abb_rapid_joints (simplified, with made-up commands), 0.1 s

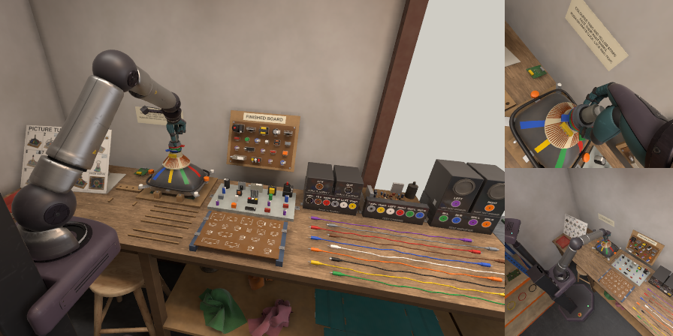R joints 23 41 27 79 -1 29 -26, 688 2 250, 2 1 -100, 94 34 2, 40, tips 10 17 124, 25 72 125, 7 73 124, -10 42 57, -22 40 51. Torso joints 683. Base. Camera -336 -544 708, 87 16 -46, 20 -98 3
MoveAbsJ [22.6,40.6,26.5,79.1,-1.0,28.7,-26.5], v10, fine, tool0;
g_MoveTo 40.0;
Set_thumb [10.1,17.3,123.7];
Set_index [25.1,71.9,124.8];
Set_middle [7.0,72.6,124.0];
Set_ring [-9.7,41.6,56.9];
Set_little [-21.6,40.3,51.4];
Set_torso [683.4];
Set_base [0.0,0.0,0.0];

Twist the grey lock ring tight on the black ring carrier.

MoveAbsJ [16.8,39.7,19.0,81.5,-2.2,24.9,-16.9], v300, fine, tool0;
g_MoveTo 25.2;
Set_thumb [19.6,59.6,109.0];
Set_index [21.8,52.0,119.2];
Set_middle [5.8,53.4,117.7];
Set_ring [-10.2,42.1,56.5];
Set_little [-21.2,40.3,51.3];
Set_torso [682.1];
Set_base [0.1,-0.1,0.0];
